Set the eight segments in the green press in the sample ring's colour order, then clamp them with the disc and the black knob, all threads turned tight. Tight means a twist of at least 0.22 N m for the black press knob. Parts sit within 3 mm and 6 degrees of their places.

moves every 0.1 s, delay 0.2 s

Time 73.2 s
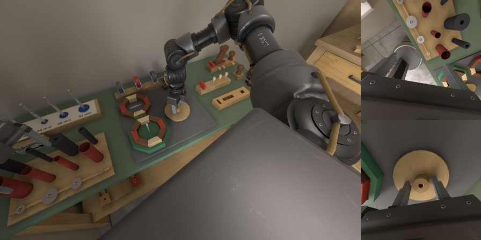C555 R495643371500600500539500592049e547541373 L404592279500600500522500598110e374502229

R500500500501500500460
R500500500500500500460
R500500500500500500461
hold
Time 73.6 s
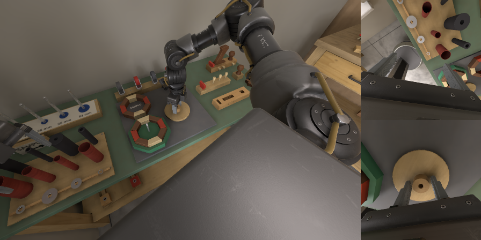C555 R495644371500600500539500592038e547542374 L404592279500600500522500598110e374502229

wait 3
R500496500
R500491499
R499482498500499500500
R497474496500498500500
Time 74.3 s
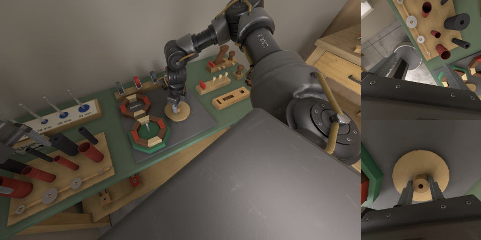C555 R496643371500600500539500592035e547542374 L404592279500600500522500598110e374502229

R492466491500495500500
R487462486500491500500
R481461479500487500500
R476463473500484500500
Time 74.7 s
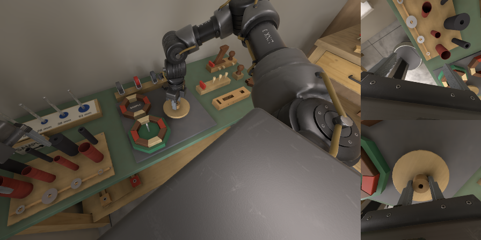C555 R494634369500600501536500593035e548536373 L404592279500600500522500598110e374502229

R472467469500481499500e470472492
R470473466499479499500
R469482465499478500500
R469490465500478500500
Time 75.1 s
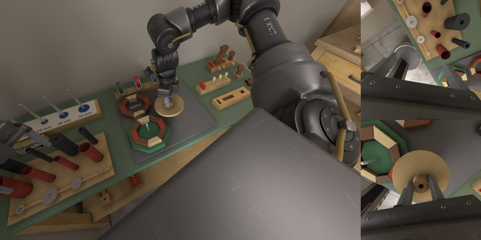C555 R485620359500600501516499599035e540526370 L404592279500600500522500598110e374502229

R471497466500479500500
R472501468500480500500
R475506472500483501500
R479509477500486501500
